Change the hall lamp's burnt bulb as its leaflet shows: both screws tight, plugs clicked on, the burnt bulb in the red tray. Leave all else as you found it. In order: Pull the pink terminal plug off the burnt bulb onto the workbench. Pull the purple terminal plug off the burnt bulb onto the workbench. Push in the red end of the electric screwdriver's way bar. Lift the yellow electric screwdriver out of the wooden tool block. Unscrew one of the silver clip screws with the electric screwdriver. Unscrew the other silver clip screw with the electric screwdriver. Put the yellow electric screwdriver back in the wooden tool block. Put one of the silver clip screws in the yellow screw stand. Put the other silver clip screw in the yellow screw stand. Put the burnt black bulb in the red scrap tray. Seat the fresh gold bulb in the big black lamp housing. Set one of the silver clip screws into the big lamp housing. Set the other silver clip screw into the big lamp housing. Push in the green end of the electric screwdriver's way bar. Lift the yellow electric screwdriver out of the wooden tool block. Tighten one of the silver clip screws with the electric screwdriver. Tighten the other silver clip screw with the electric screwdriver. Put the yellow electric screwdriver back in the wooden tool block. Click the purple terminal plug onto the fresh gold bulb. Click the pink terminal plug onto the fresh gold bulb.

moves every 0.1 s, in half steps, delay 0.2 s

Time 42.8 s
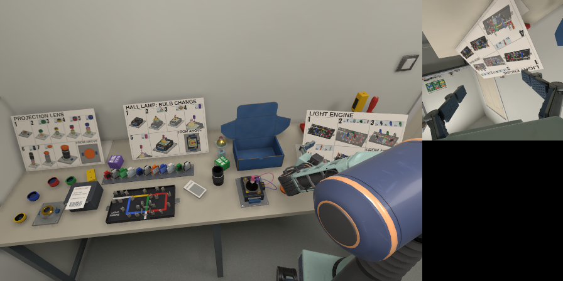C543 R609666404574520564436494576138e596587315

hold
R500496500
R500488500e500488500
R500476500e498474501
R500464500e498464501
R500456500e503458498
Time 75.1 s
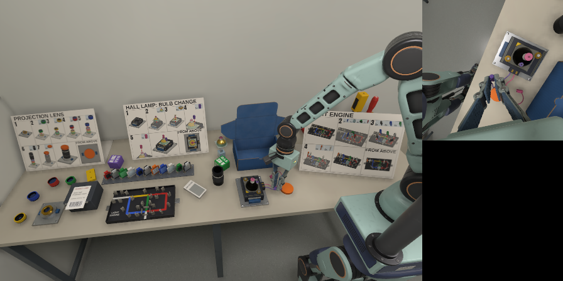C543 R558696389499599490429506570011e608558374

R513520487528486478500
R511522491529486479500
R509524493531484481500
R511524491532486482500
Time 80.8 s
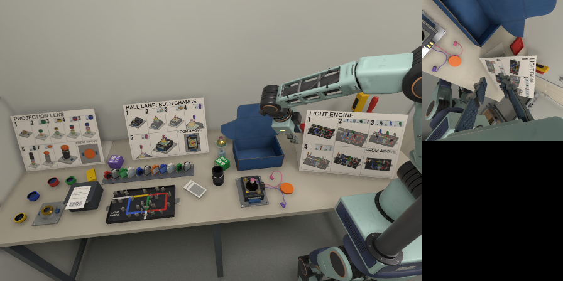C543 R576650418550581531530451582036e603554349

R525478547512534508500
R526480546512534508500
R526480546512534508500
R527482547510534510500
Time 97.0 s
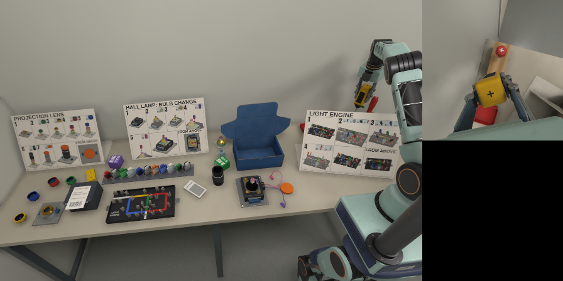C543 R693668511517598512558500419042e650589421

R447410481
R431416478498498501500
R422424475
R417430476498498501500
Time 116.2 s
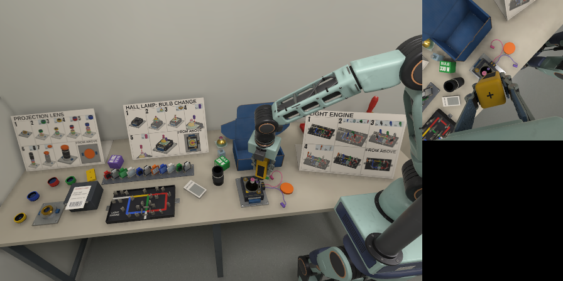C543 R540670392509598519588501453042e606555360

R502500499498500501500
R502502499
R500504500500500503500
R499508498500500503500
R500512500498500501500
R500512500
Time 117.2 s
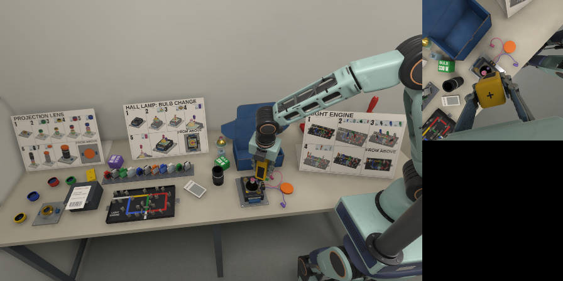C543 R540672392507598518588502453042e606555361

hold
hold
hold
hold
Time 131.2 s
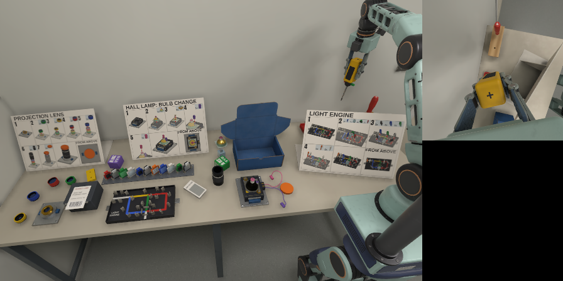C543 R663631500514598510552501415041e643568405

R582562526500508500500
R582562526502510499500
R571560522502508499500
R562558520502506499500
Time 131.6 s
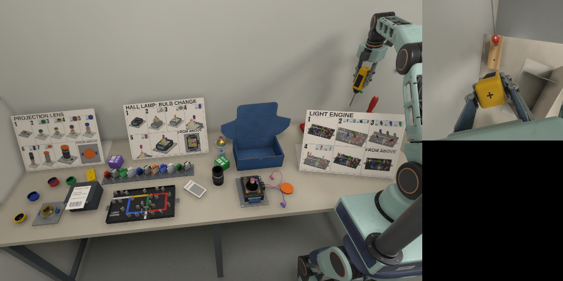C543 R681645506515598509547501412041e651577413

R542550515502504499500
R527542509502504499500
R511528504
R502516499
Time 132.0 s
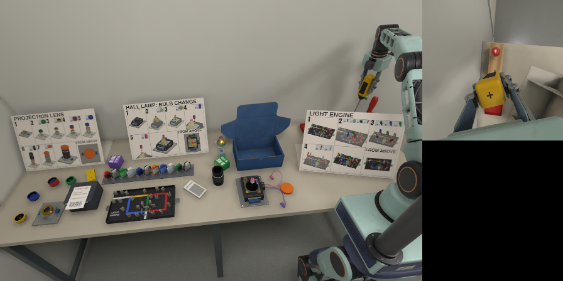C543 R693658510516598509543501410041e658587419

R499506498
hold
hold
hold
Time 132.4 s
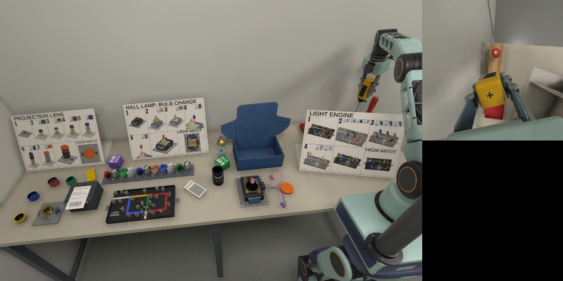C543 R694661510516598509542502409041e658588420

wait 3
R499504498
R498514497
R498524497
R499526498
R499522498
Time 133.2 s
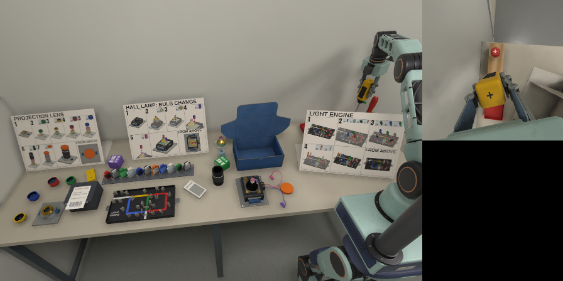C543 R694664510516598509542502409041e658588420

R500514500
R499506498
hold
hold
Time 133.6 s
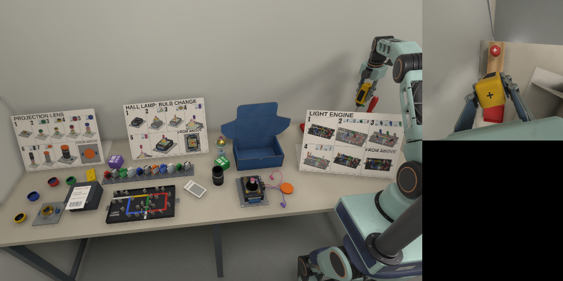C543 R694669510516598509542502409041e658588420

hold
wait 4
R499506498
R499518498
R499534498
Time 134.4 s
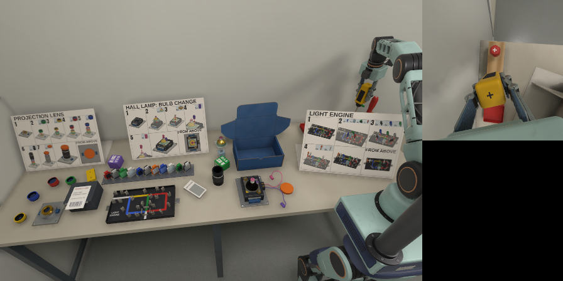C543 R694669510516598509542502409041e658588420

R499544498
R499542498
R499534498
R499520498
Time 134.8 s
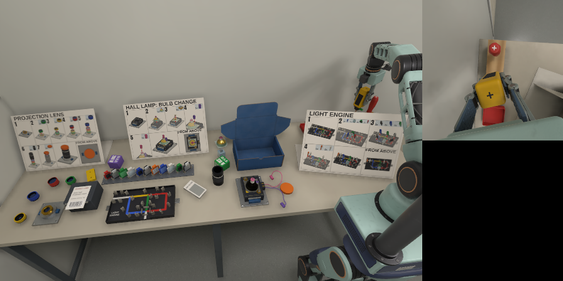C543 R693676510517598510543502410041e657589421

R499510498
R499504498
hold
hold
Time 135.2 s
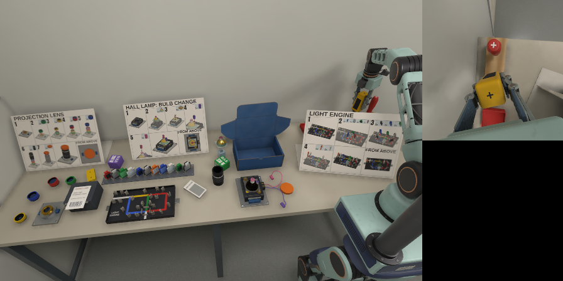C543 R694681510517598510543502410041e657591422

hold
R500498500498500501540
R500498500498500501540
R500498497501500502540
R500500497501500502540
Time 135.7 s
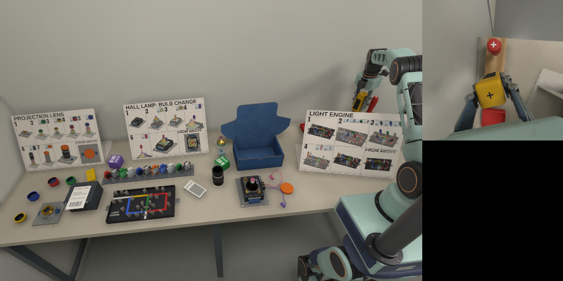C543 R693682510517598509543501410042e657591422

R500500500500500500531
hold
hold
hold
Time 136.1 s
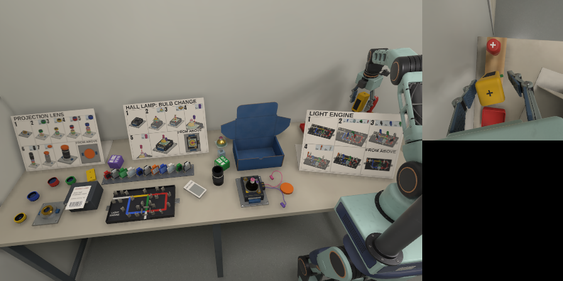C543 R694681510516598510543502410082e658591422

hold
hold
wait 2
R496490498
R488478494
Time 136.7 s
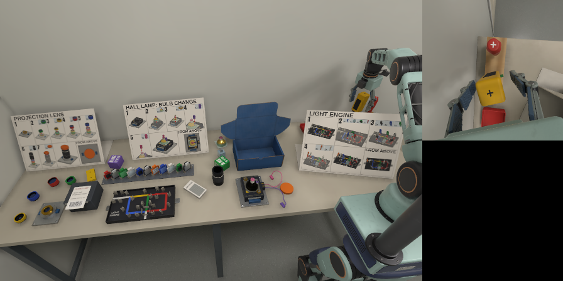C543 R693681510516598510543502410093e657591422

R477458490
R467440488
R456424486498496501500
R449416484498492501500
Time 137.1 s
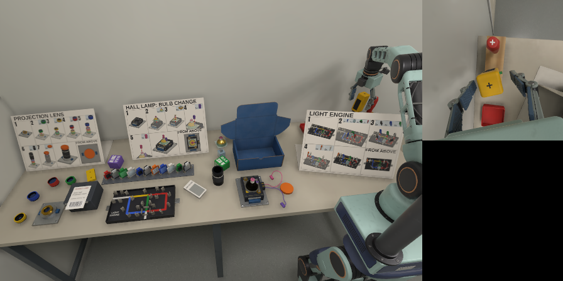C543 R691677509516598510542502409093e656587420

R442416485500486500500
R433418487500478503500
R426430485501472504500
R423444480501468504460
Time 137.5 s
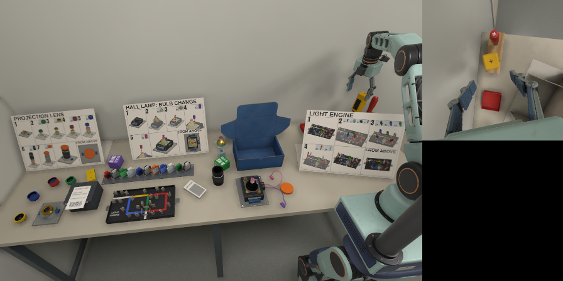C543 R680659505515598511548503412093e650577413

R415458470502464503460
R409472460502464503460
R412486450502466503460
R412494445504466502460
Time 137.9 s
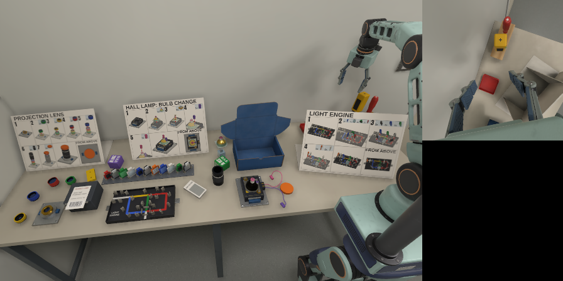C543 R663646500509598516568505426084e646567403

R410498441504466502460
R409498440504466502469
R407498441504466502500
R410500441504466502500
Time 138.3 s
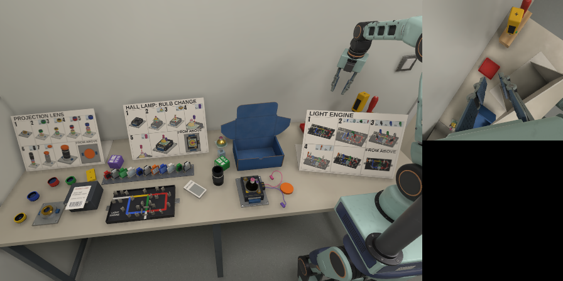C543 R643644488504598520584508447029e642556388

R409500440506464501500
R410500441506466501500
R410500441507466499500
R413502442507466499500
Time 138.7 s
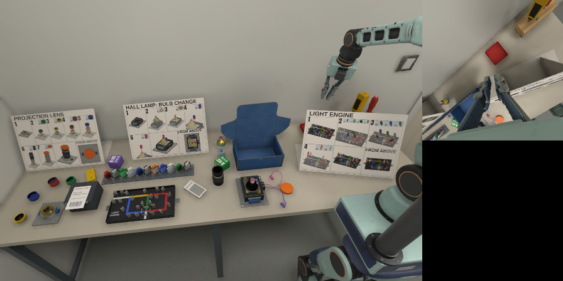C543 R623644475497597525595510471012e639550375

R417508441506466498500
R424520443507466499500
R435540447509466498500
R450558450509466498500
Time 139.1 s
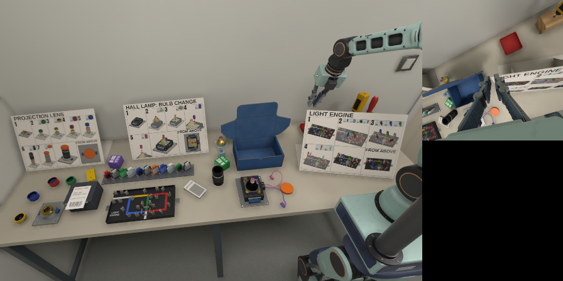C543 R604645462491595529599510497012e638547364

R461576451509466498500
R473586453510468497500
R479578461510472497500
R483570465509476498500
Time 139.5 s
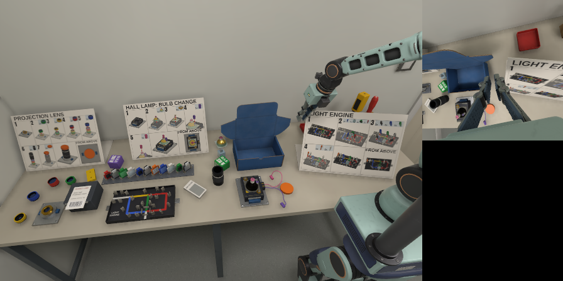C543 R592657450485593532597507524012e638547361

R488548476504482499500
R493530485503488500500
R498514494
hold
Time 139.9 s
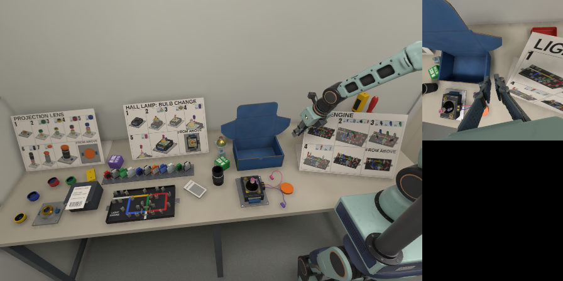C543 R589672443481592535591503541012e636547364

hold
hold
B499501500
B498504500
B497509500
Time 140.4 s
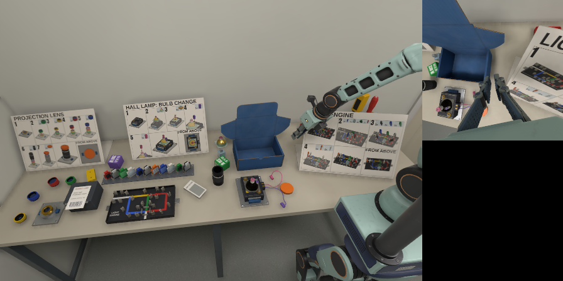C543 R588674442479591536590503543012e635548365

B495514500
B493518500
B491522500
B490525499
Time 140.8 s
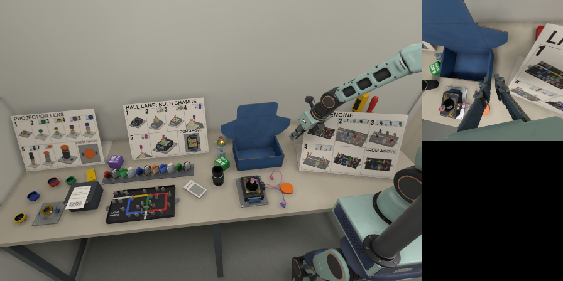C543 R585674440479591535590504543012e632548363

B489529499
B488532500
B487533500
B486535500
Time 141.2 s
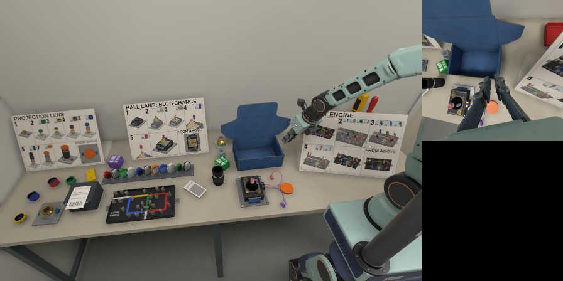C543 R575674435479591535590504543012e622548358

B486537500
B486538500
B486537499
B486536499
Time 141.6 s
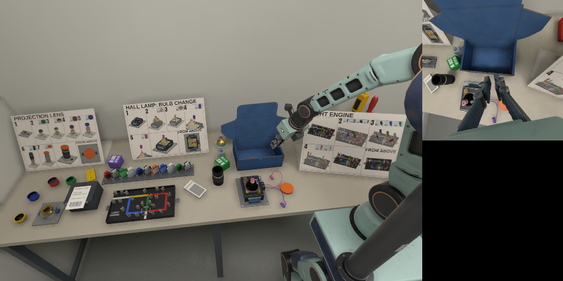C543 R560674427479591535590504543012e607548350

B486534500
B487533500
B488531500
B489528500
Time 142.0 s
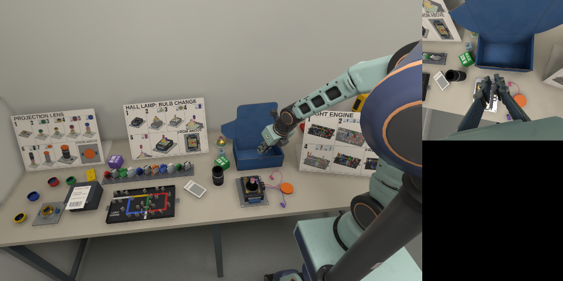C543 R545674420480591536590503543012e591548343

B490525500
B492522500
B494518500
B495513500
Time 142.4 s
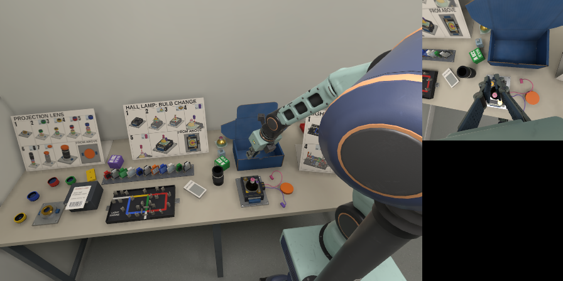C543 R532674414480591536590503543012e579548337

B497508499
B498504499
hold
hold
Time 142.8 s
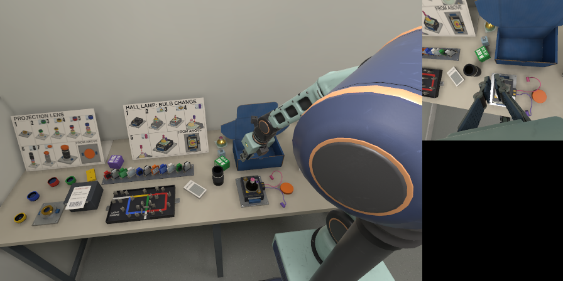C543 R527674411480591536590503543012e573548334

R500506500496500498500
R500514500492500496500
R500526500487500493500
R503538500481500489500
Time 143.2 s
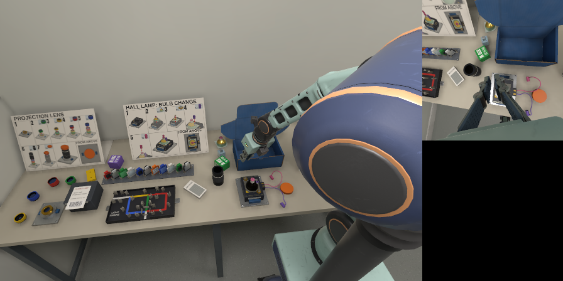C543 R527674411480592535590503543012e573548334

R503550500476500486500
R503556500473498486500
R503558498473498486500
R502556499476500486500
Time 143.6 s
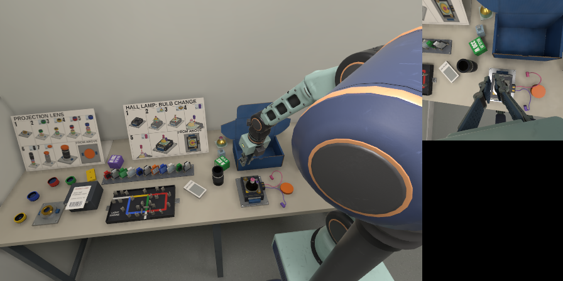C543 R527682411488597522591502542012e569552344

R502550499481500489500
R501542502488500494500
R503528500495500497500
R502518499499500498500
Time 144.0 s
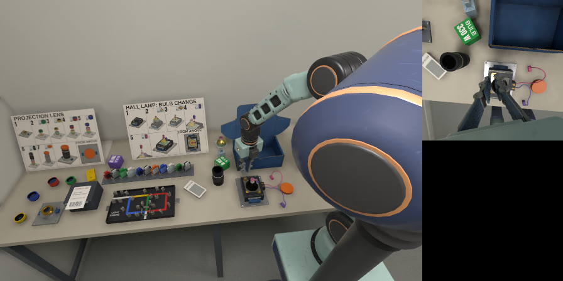C543 R527695411498600504590500543012e563560359

R499508498
hold
hold
R500500500
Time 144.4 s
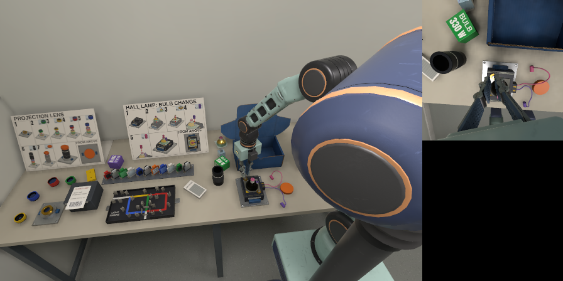C543 R528699411500600501590500543012e561563363

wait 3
R502506499
R500512497
R502520496499500498500
R502522496
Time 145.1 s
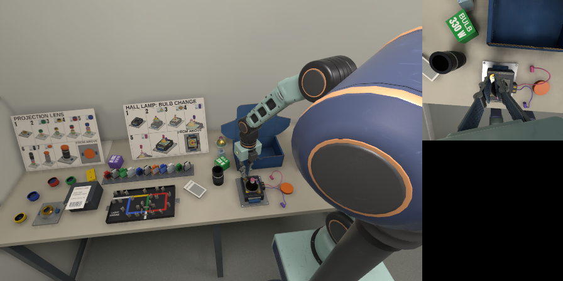C543 R528700411500600501590500543012e561563363

R500520497
R502516499
R500510500
R500506500
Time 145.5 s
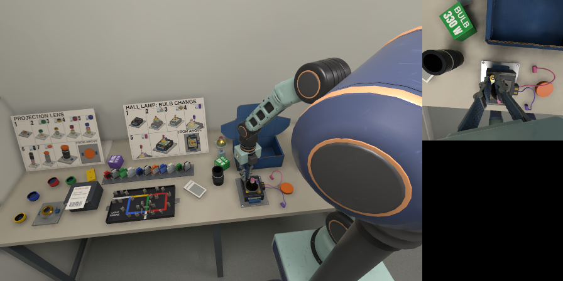C543 R528705410500600501590499543012e560565365

hold
R500502500
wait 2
R500502500500500500494
R500502500500500500494
R500502500500500500494
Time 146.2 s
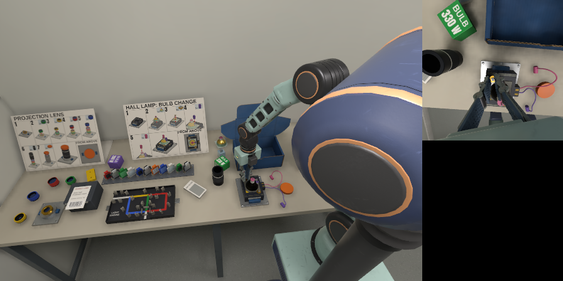C543 R528706410500600501590499543012e559566366

hold
hold
hold
hold
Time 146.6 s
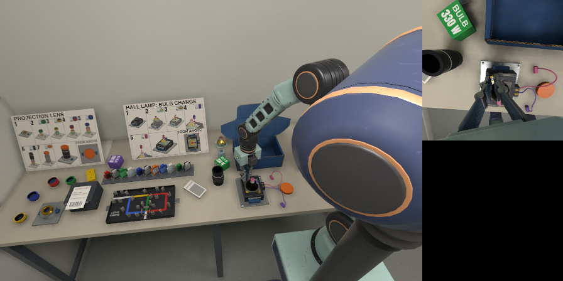C543 R528706410501600501590499543008e559566366

hold
R500500500500498500500
R500498500500496500500
R500494500500492500500
R498486501500488500500
R494474502500488500500
R487460506500492500500
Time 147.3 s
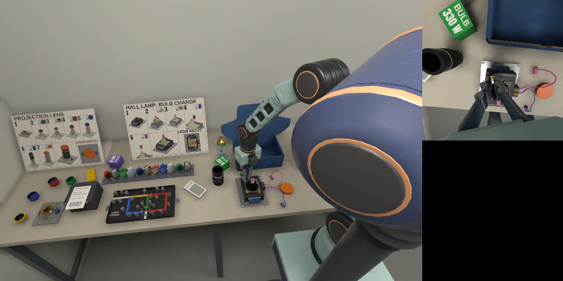C543 R528705410501600501589499546008e559566366

R473442511500494500500
R457432516
R439434523
R423442528
